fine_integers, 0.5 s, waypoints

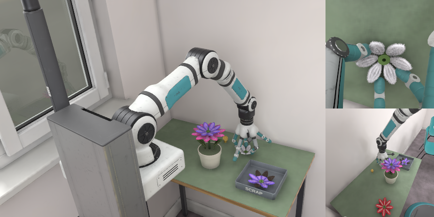R 685 -42 23, 0 -1 -100, 31 95 -1, 50, tips 0 -33 146, 107 -35 134, 19 27 147, -19 26 146, -111 -36 131. Base. Camera -497 -713 1017, 61 63 -48, 66 -74 -12
68490,-4234,2292,-4870,-31034,123,4961,0,-3256,14637,10718,-3518,13417,1937,2734,14656,-1934,2594,14642,-11140,-3602,13061,0,0,0

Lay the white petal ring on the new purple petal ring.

68559,-4202,5309,-4870,-31034,123,4749,0,-3125,14586,10987,-3560,13174,1872,2548,14588,-1958,2605,14638,-11122,-3582,13080,-2,-17,0
